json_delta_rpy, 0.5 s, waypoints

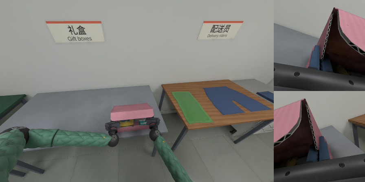R 672 -176 143, 100 -3 5, -3 -100 -9, 3. L 659 167 143, 99 12 5, 11 -99 10, 3. Base. Camera 145 -5 819, 78 -6 -62, -8 -100 0

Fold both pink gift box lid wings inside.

{"right": {"position": {"x": 0.1, "y": 0.0, "z": 0.1}, "rotation": {"roll": -0.1, "pitch": 0.7, "yaw": -0.3}, "grip": 0.27}, "left": {"position": {"x": 0.0, "y": 0.0, "z": -0.3}, "rotation": {"roll": 0.0, "pitch": 0.4, "yaw": 0.0}, "grip": 0.03}, "base": {"forward": 0.0, "left": -0.5, "turn_left": 0.0}}
